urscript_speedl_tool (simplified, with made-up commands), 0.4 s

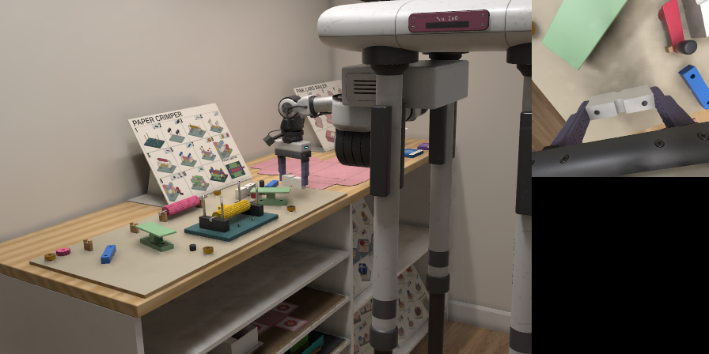R 66 458 1854, 0 100 0, -69 0 73, 83. Base. Camera 1381, -1 23 97, 100 4 0

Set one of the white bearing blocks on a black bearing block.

speedl(in_tool([0.179, -0.047, -0.100, -0.01, -0.01, -0.14]), a=5)
rq_move(86)
set_base([0.000, 0.000, 0.000])
